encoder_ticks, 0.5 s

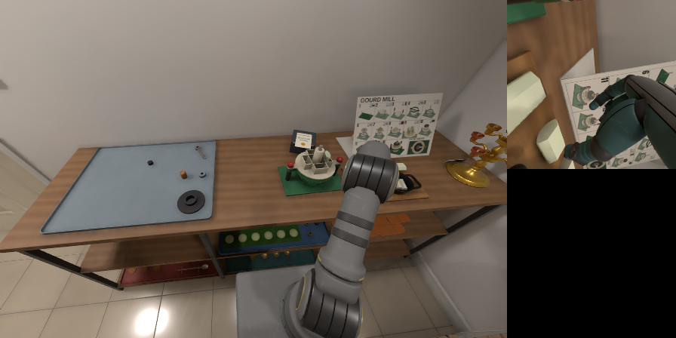R joints 28 44 -14 79 38 7 -83, 553 -406 92, 1 -64 -77, 100 1 1, 35, tips 12 6 104, 12 72 105, 6 36 62. Torso joints 489. Base. Head -6 47. Camera 19 150 661, 68 -7 -73, -10 -99 0
2366,2549,1890,2941,2483,2128,1100,35,12,6,104,12,72,105,6,36,62,489,0,0,2048,1982,2583

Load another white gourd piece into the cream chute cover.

2438,2608,1983,2925,2458,2032,1049,36,13,6,104,12,73,105,6,36,61,489,0,0,2048,1981,2582
